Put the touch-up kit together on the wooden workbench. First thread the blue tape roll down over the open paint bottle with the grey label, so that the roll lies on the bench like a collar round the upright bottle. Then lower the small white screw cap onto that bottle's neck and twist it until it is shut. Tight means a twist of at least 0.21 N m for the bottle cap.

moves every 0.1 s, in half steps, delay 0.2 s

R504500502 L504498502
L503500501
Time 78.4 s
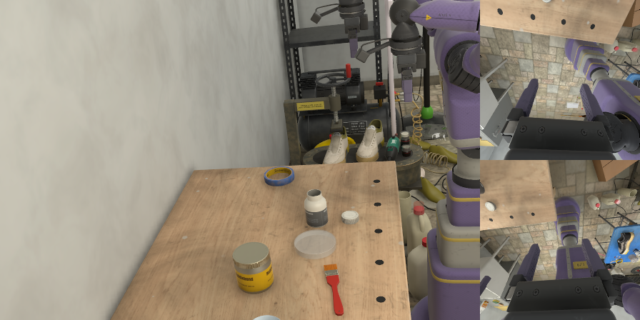C526 R561619625500600500519500598068e600584665 L579626552500600500518500598068e631589535

L496504498504496502500
L486512490509492506500
L476520482514488510500e489532476
L467530478520482513500e487546468
L457544478523478514500e480556465
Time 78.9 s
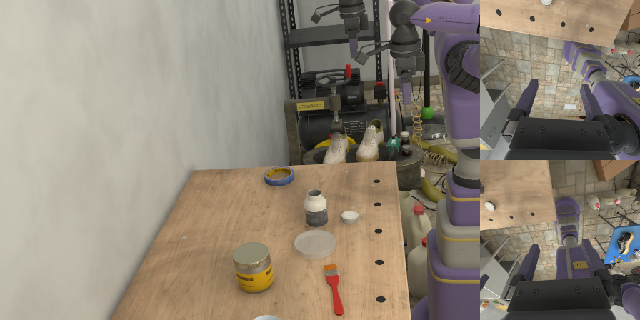C526 R561619625500600500519500598068e600584665 L577627551498600504515497599068e631591534

L445558478526476514500e473568465
L434570485527474513500e463576469
L425582498528474511500e451586475
L418594517524478508500e435590484
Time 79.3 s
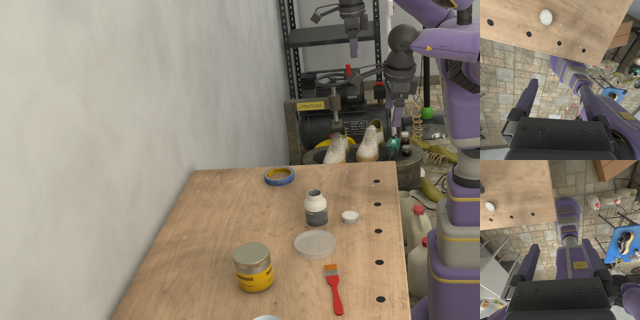C526 R561619625500600500519500598068e600584665 L567637546487597520501480598068e627603527

L409600539519484507500e424586496
L405600563516488506500e413582513
L406596586509494506500e407574529
L411586607501502509500e405558544
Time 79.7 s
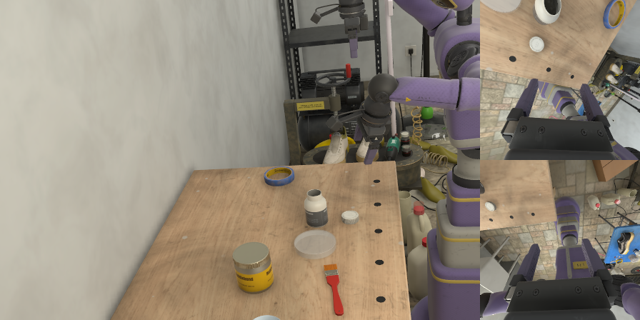C526 R561619625500600500519500598068e600583665 L545661550476590537487460590068e609626524

L416568621493508514500e402536558
L422552626486512519500e407522569
L429532626482516524500e412502578
L438516623481520529500e421492584
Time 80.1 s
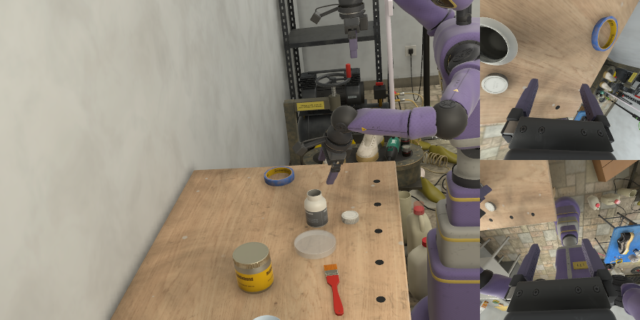C526 R561619625500600500519500598068e600583665 L527678571473588538490458590068e593635533

L446500613478522533500e436480581
L455488600477522534500e448474578
L461478587477522534500e457472577
L468474575480522532500e467472571
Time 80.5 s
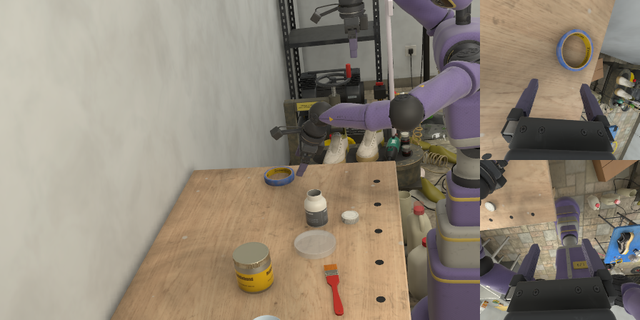C526 R561619625500600500519500598068e600583665 L512683597460587530511473596068e576633550

L475472561482518528500e478474559
L482474547486514523500e488484544
L490480533492510517500e492490531
L497488518495506510500e496494519
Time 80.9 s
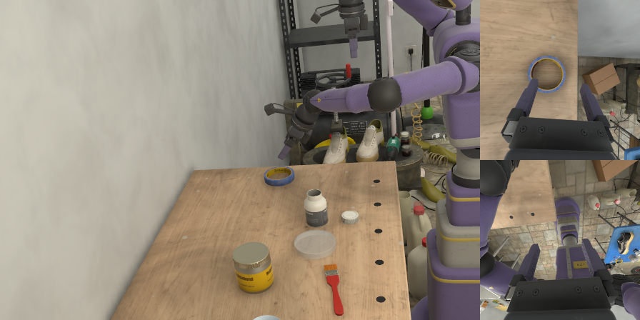C526 R561619625500600500519500598068e600583665 L504678613445580523530493595068e569627564

Le498498511
hold
hold
hold
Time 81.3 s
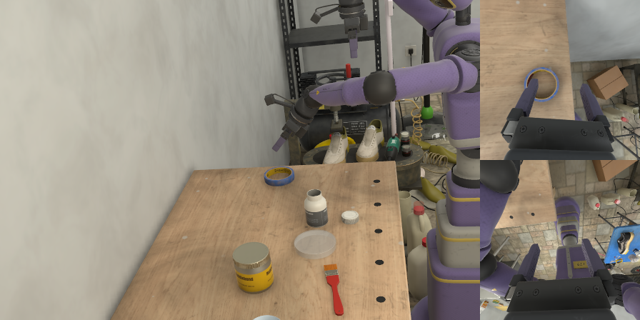C526 R561619625500600500519500598068e600584664 L502675618440577523535500594068e568624568

hold
hold
L508498502
L509498504
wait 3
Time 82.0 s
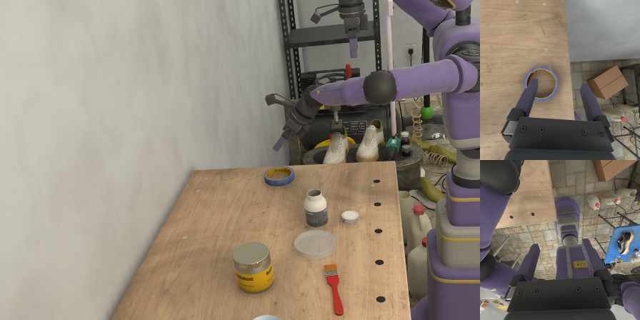C526 R561619625500600500519500598068e600584664 L502675618440577523535500594068e568624567

L504546500500500500460
L504586500500500500460
L506562501500500500460
L506520501500500500471
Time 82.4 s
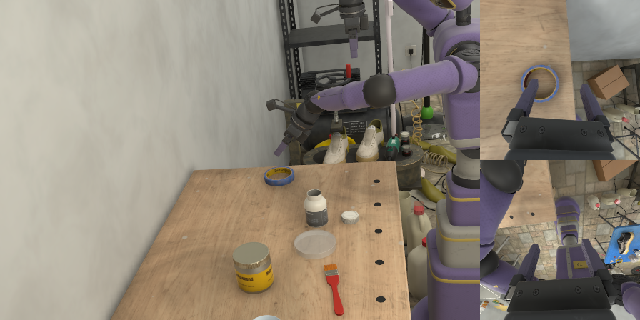C526 R562619625500600500519500598068e600584664 L502683618440577523535500594062e568627568

hold
hold
hold
hold
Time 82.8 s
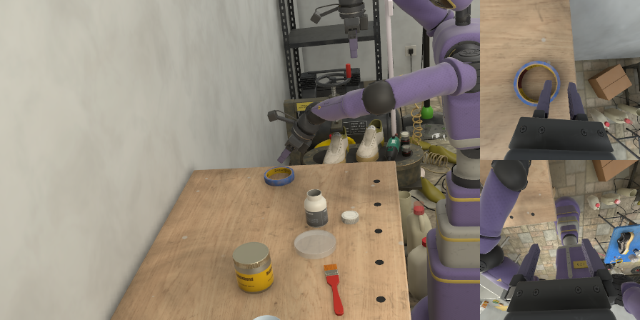C526 R561619625500600500519500598068e600584664 L502688618440577523535500594026e568631569

L499520503
L496540505
L498540504
L503530501
L506516501
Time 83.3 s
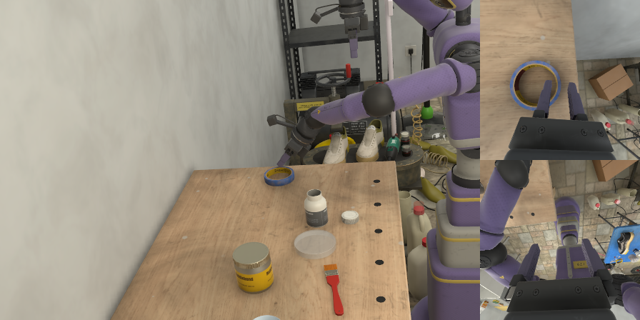C526 R561619625500600500519500598068e600584664 L501693618440577523535500593026e568634572

hold
hold
L504498500500500500497
L504498500500500500496
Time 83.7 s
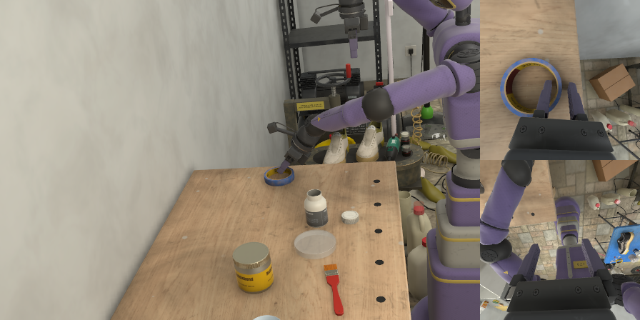C526 R561619625500600500519500598068e600584664 L501697619440577523536500593026e568637573

hold
L507498500498500501497
hold
L506498501500500500497
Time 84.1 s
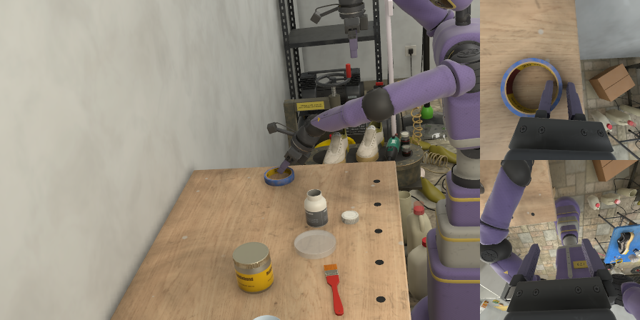C526 R561619625500600500519500598068e600584664 L501697618440577523536500593019e568637573

hold
L506498501500500500497
hold
L506496501500500500497
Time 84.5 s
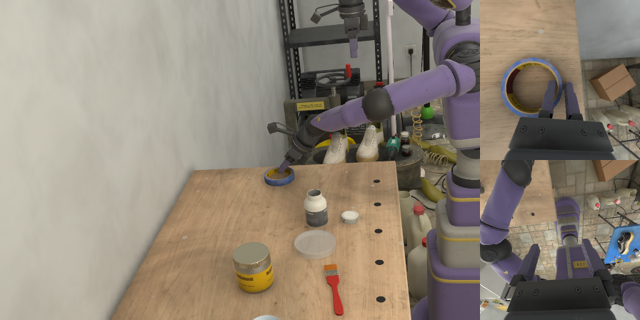C526 R561619625500600500519500598068e600584664 L501697618440577523536500593013e568637573

hold
L506498501500500500497
hold
hold
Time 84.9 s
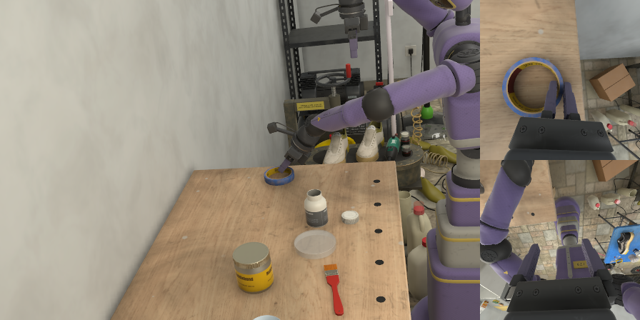C526 R561619625500600500519500598068e600584664 L501697618440577523536500593010e568637573

hold
L507480500
L508462495e499474491
L515450471
L524444444
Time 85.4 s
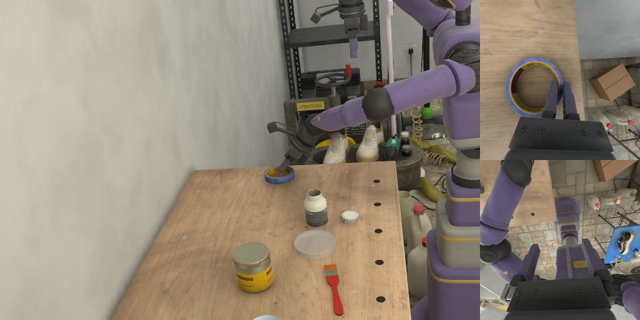C526 R561619625500600500519500598068e600584664 L501696618440577523536500593009e568636572

L530444428
L532448420
L531454418
L532458420
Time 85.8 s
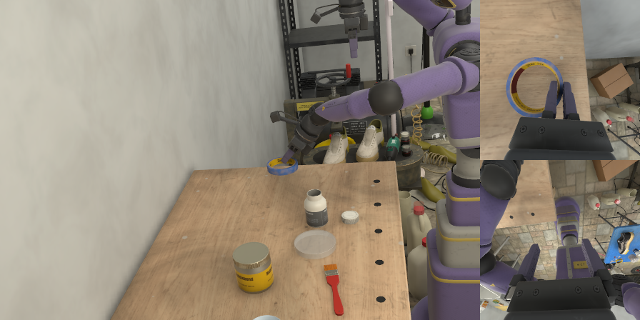C526 R561619625500600500519500598068e600583665 L505684608440577523536500593009e571628559

L533460417e546482438
Re495504496 L533464415498500501500e553486442
L534470412e558496446
L534476409e559506451
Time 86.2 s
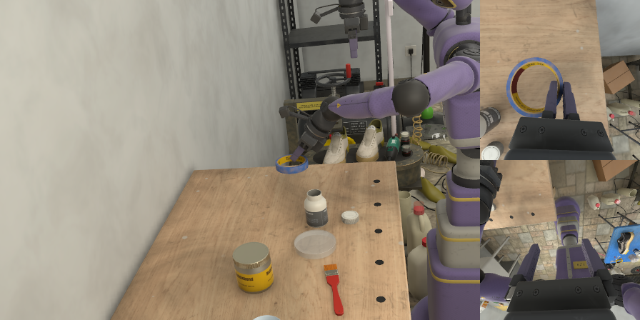C526 R561619625500600500519500598068e600583665 L511674589440577523536500593009e581623543

L534480409e560510459
L534484412e557510466
L529490427
L523492443
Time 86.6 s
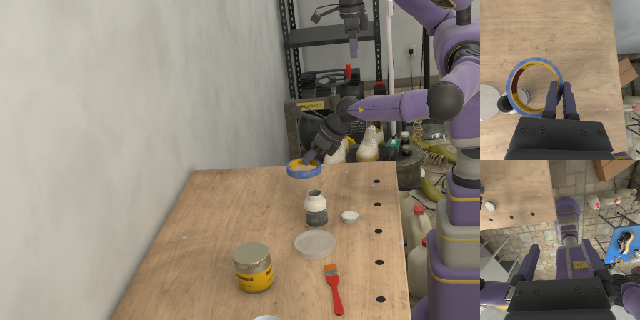C526 R561619625500600500519500598068e600583665 L518669569440576523536500593009e596624530

L513496468
hold
hold
L504498502
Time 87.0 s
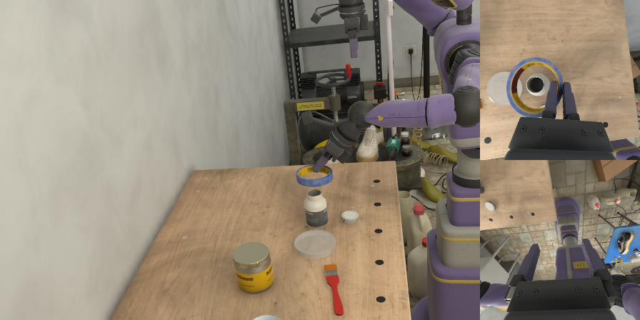C526 R562619625500600500519500598068e600583665 L523668556440576523536500593009e604626526

L504502502
L503518501
L502538499
L501550502
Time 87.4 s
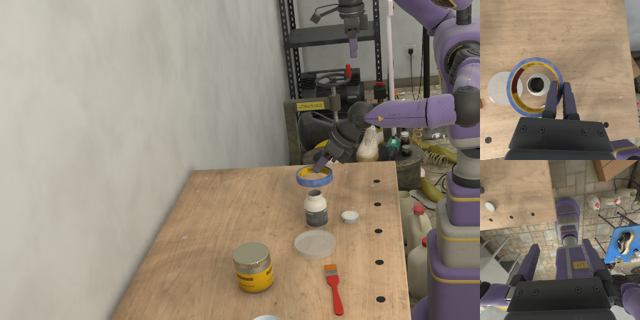C526 R561619625500600500519500598068e600583665 L523668556440577523536500593009e604626526

L504554502
L504546500500498500500
L504536502
L504538502
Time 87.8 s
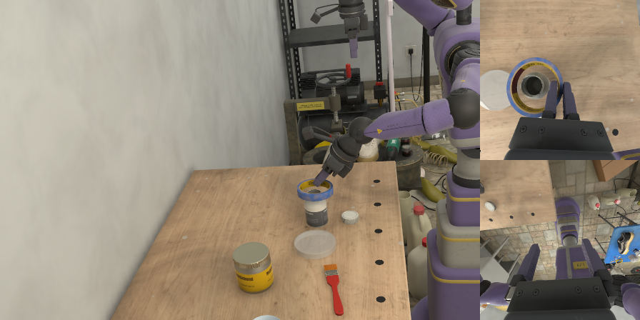C526 R561619625500600500519500598068e600583665 L522679556440577523536500593009e602627527

L504544502
L504548502
L504548502
L504544502
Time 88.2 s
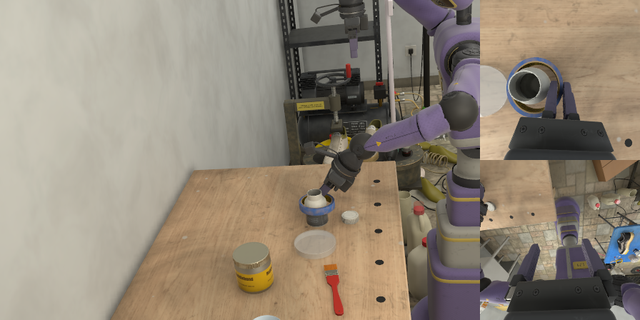C526 R561619625500600500519500598068e600583665 L522688556440577523535500594009e600629528

L504524502500500500504
hold
hold
L505498504
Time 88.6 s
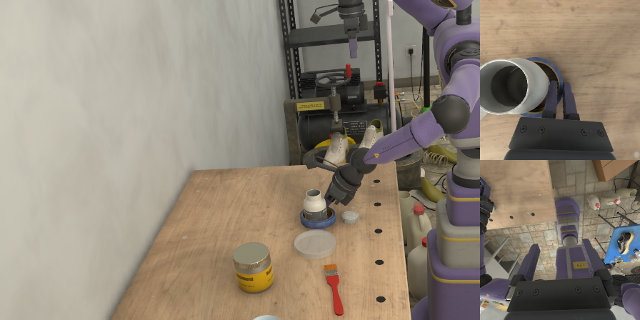C526 R561619625500600500519500598068e600583665 L522697556439576522535500594009e597631530

L503498505500500500504
L505498508
L506498510500500500506
L506498510
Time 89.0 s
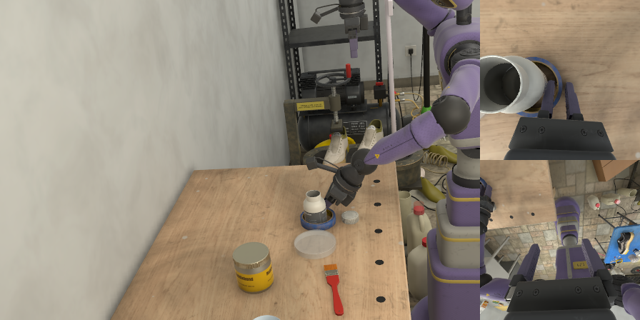C526 R561619625500600500519500598068e600583665 L522697556440576522535500594017e597631530

L505498508
L506498506
hold
hold
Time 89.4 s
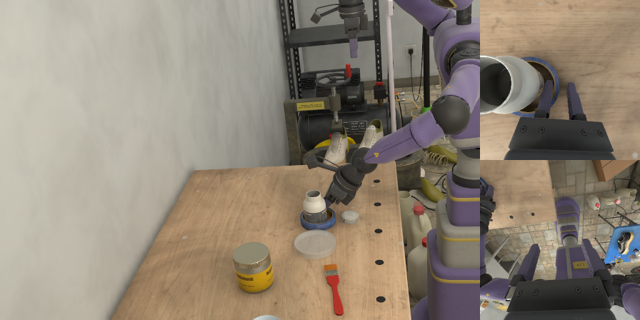C526 R561619625500600500519500598068e600583665 L522697557440576522535500594023e597631530

hold
hold
L503498505
hold
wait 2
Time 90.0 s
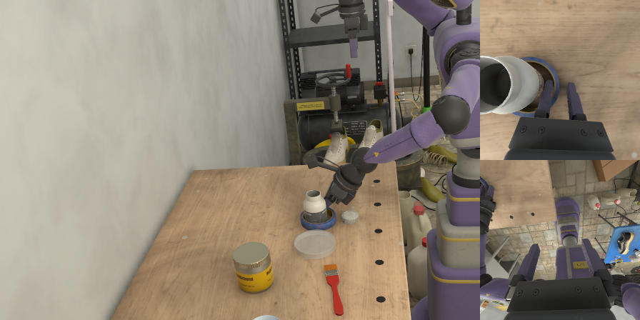C526 R561619625500600500519500598068e600583665 L523697557440576522535500594023e597631530

L503484505
L503464505
L507440507
L510420512
L513408506498496494500
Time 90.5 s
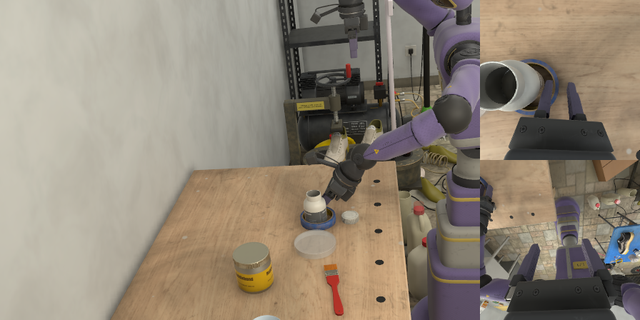C526 R561619625500600500519500598068e600583665 L523692558440577522535500594023e599629528

L516400495497490488528
L524400478495484482500
L533416462493478474531
L545478455492474465500
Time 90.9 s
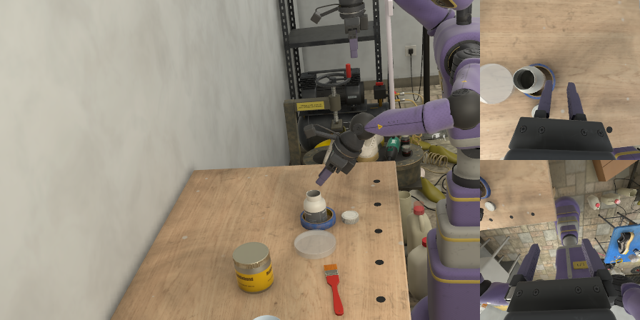C526 R561619625500600500519500598068e600583665 L526671557443581518530500595033e605626526

L552546455492470462500
L547586465496474467500
L535598477498482478500
L526586486498488485500
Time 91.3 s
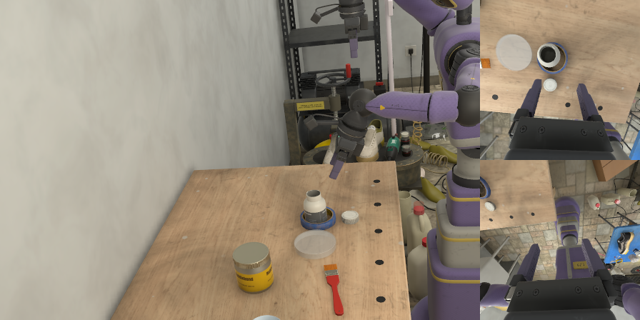C526 R561619625500600500519500598068e600583665 L534669548461592505513500599057e605626526

L521566492498492489500
L513536499498496494500
L506508501
hold
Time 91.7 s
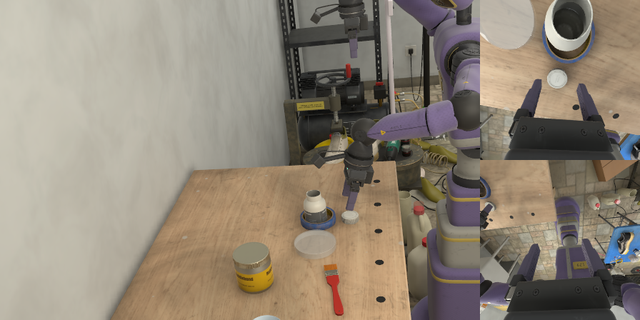C526 R561619625500600500519500598068e600583665 L539689544473596500502500600057e604628526

hold
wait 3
L501498502
hold
hold
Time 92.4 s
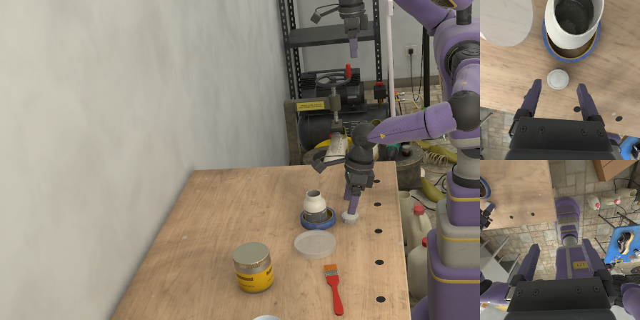C526 R561619625500600500519500598068e600583665 L540690544474597500502500600057e604628526

hold
L503516501
L502534499
L503536501
L504528502
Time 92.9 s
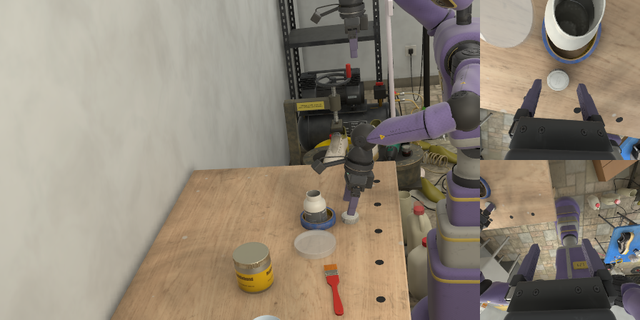C526 R561619625500600500519500598068e600583665 L539692544474597500502500600057e603629527

L504514502
hold
hold
L503496501500498500497
